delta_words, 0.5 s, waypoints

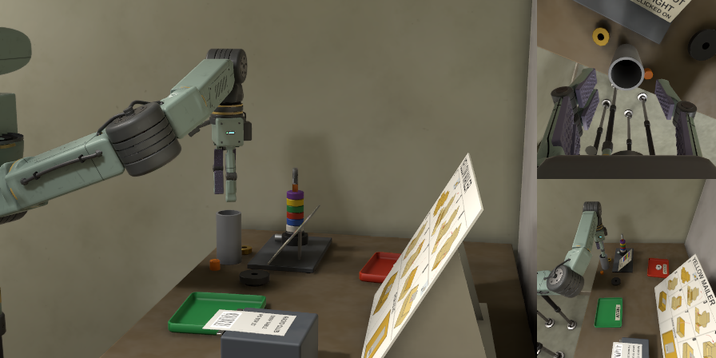R -82 344 1640, 0 100 0, 20 0 -98, 67. Base. Camera 1313, 0 19 98, 100 0 0

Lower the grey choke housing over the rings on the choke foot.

R right 1 down 70
